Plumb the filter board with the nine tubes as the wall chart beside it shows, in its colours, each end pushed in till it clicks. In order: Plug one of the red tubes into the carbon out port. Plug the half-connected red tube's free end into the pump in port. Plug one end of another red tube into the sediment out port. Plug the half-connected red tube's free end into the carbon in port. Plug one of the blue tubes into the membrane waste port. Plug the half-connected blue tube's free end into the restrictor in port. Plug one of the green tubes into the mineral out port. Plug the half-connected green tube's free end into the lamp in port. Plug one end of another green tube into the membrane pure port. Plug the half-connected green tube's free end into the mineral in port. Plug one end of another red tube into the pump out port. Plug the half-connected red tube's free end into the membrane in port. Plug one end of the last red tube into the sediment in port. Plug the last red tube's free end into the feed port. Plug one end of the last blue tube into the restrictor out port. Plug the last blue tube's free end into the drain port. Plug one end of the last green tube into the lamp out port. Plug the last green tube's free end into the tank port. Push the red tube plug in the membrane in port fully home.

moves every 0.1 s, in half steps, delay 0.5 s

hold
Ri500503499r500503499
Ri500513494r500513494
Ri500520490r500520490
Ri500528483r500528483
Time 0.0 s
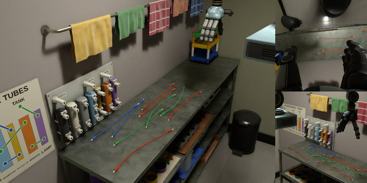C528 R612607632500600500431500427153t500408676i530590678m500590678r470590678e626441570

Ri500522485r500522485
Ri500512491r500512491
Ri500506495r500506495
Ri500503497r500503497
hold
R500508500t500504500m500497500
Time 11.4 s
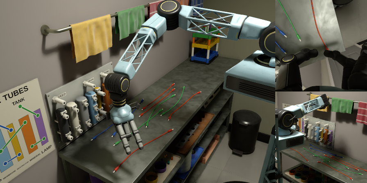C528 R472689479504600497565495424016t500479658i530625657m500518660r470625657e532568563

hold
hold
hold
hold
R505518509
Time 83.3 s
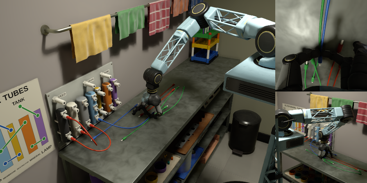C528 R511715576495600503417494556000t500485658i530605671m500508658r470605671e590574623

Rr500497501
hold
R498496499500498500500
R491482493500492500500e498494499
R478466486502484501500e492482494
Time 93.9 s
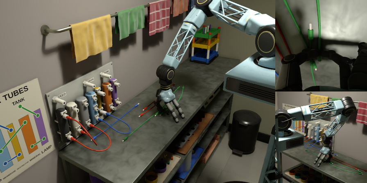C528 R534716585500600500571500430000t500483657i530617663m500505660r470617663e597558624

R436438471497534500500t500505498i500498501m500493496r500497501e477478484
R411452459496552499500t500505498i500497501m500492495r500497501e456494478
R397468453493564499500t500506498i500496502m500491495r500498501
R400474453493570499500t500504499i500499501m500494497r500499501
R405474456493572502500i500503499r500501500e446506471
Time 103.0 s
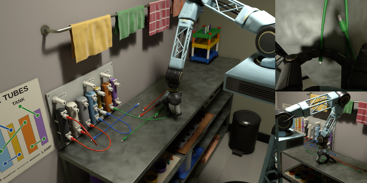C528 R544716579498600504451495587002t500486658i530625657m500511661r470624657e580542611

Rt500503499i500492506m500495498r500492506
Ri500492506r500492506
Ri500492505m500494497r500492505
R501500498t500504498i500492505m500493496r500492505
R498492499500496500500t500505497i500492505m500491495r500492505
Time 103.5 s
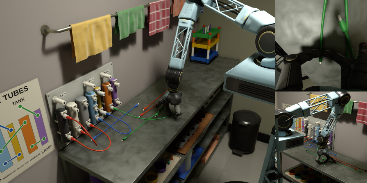C528 R544716579498600505451495587000t500487657i530616663m500510660r470618662e580542611

R491472498498490499500t500506497i500492505r500492505
R478452498498478499500i500492505r500493504
R461440498500462500500t500505497i500493503m500492495r500494504
R451438498502452501500i500496502r500495503
R446450498503448500500t500506497i500497501m500490495r500496503e469444443
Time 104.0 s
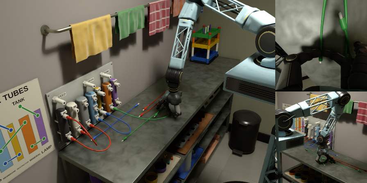C528 R543714579497600505449494586000t500487658i530605671m500510660r470610667e580542611

R446464498503446500500t500507496i500497501m500489494r500495503e461456439
R442470496502444501500m500488493r500495503e475472458
R441470495502444501500r500494503e495488486
R441470495502442501500r500494503e511500509
R439470491503440502500e515508519
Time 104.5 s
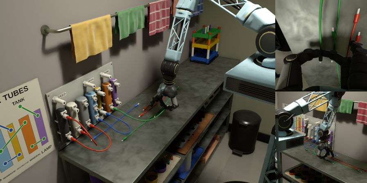C528 R533701579496600505423493563000t500487658i530597675m500510660r470603671e575525598

R437468487503438502500
R431470485503436502500
R425478482500434503500i500501500m500490494
R421488482500434503500t500504498i500504498m500494496r500504499e499546527
R415498485500436503500t500503498i500509496m500495497r500509496e492562529
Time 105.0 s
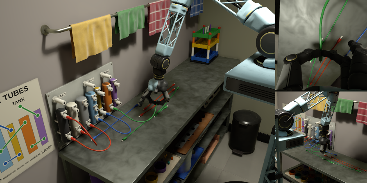C528 R517693577492600503401492514000t500487658i530594676m500509660r470595676e573522595

R414508487499436504500i500512494r500511494e486572527
R418524495499438504500i500511494r500510494e482580524
R426536504501442506500i500508495r500508495e481586521
R444538510501456506500r500506497
R466532511500470503500i500503498r500504498
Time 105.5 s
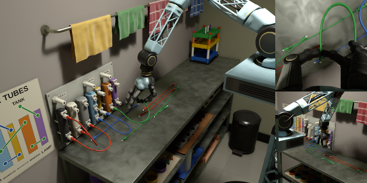C528 R493688572490599498414490449000t500487658i530600674m500510660r470600674e573532602

R484518508500484503500
Ri500502499
Ri500501499
Ri500499501r500499500
Ri500495503r500497502
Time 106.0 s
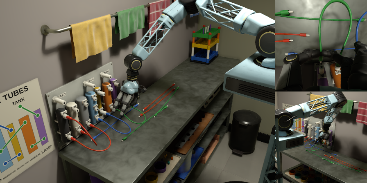C528 R479696573490599493442488419000t500487658i530610668m500510660r470611668e569552606

R499498502i500494504r500495503
R492488504502508501500r500494504
R485478506503514502500i500495503
R489484504502510501500r500496502
R496496502r500498501
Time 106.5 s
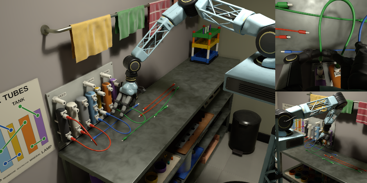C528 R478697573489599493444488418000t500487658i530609669m500510660r470610668e569553607

R496502505r500498501
R494504505i500499500
R492506504500500503500
R491506505502502504500i500499500r500499500
R492500507504502505500
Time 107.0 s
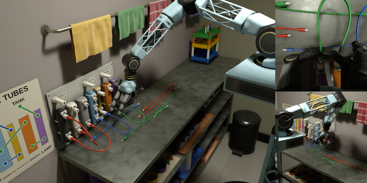C528 R476694575488599495438488422000t500487658i530603672m500510660r470603672e568551605

R492496507507500508500
R489496507510502510500e493480487
R487496510509502512500t500504498m500493497e493480487
R487496513505500509500t500505498i500499501m500493496r500499501
R485494516504500505500t500506497m500492495
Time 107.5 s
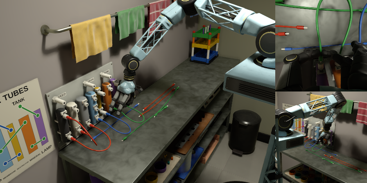C528 R474695576485599497438488422000t500487658i530602673m500510660r470602673e567551605

R487498513m500491495
Rm500490494
Rt500507496m500489494
Ri500499501m500488493r500499501
Rt500508496i500497501r500497501
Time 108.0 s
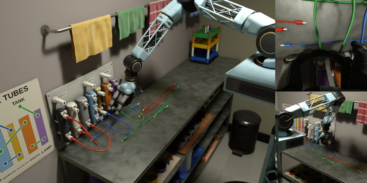C528 R472695578478598502439488422001t500486658i530601673m500510661r470601673e566547602

R499496502
R504496495t500508495i500497501m500487492r500497501
R505496494i500497501r500497501
Rt500508495
Ri500498501
Rr500499501
R501498498
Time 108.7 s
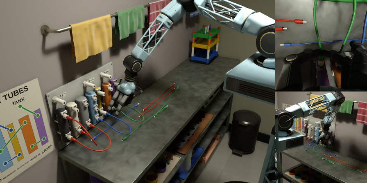C528 R472695578478597502438488422000t500487659i530598675m500510661r470598675e566546601

R500498500t500504497i500507497m500493495r500507497
Rt500497499i500520489m500502498r500517491
R500498500t500492500m500508499r500521487
R500498500t500492500i500518488m500509499r500518488
R500498500i500513489r500514489
R503496500t500497500i500510492r500509492
R515478491500498500500t500499500
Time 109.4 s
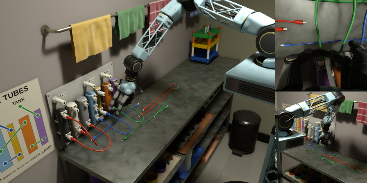C528 R472694577478597502438488422001t500486658i530603672m500510661r470602673e566546601

R531462486500492500500
R553466488500470497500e544472524
R568482494501450493500e558496545
R564502502499440492500e563530559
R555514504499438492500e559546558
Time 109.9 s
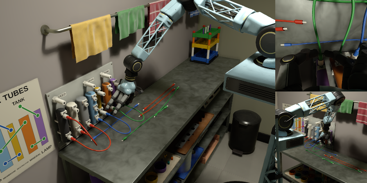C528 R472694577478597502439488422017t500479658i530624658m500519660r470623658e566543601

R549520505501438493500e547546547
R546518506502436491500e533540533
R546518506503432490500e525538527
R548520507505428491500e520530520
R549522508506426492500e516522515
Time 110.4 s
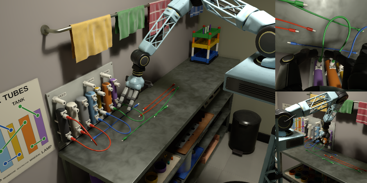C528 R487688575482598495472490405017t500479658i530625657m500519660r470624657e580544612

R554520506508424493500e514514511
R556520506508426493500e509510507
R556522506506432495500e512502507
R551524506507442498500e509500505
R540526503507458498500e505504504
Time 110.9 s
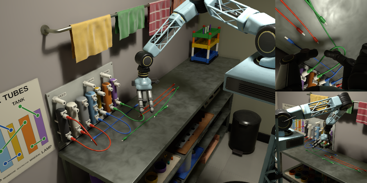C528 R502694577497599490542493409017t500479658i530625657m500519660r470624657e587553619

R526524502504474498500e499510502
R512516501501488498500e497506500
hold
hold
hold
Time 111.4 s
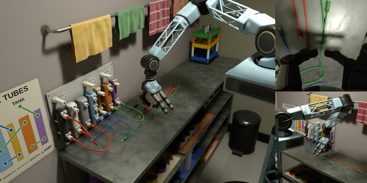C528 R516700578503600497585496448017t500479658i530625657m500519660r470624657e590555620

R510520510
R520540520
R520546520
R513542515e504534508
R508536509
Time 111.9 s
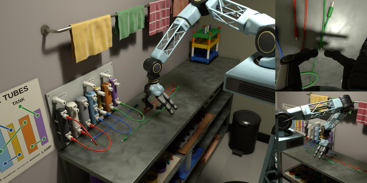C528 R518703579504600498588495452017t500479658i530625657m500519660r470624657e590555620

R505530506t500503500m500499501
R503518502t500506500m500496501
hold
Rt500504500m500495500
Rt500504500m500494500
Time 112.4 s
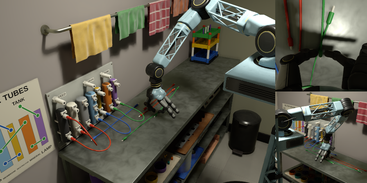C528 R522714583504600498588495452017t500479658i530625657m500519660r470624657e591563622

R500498500498500499500m500494500
Rt500504499m500499499
Rt500505499
Rt500505499
Rt500505499
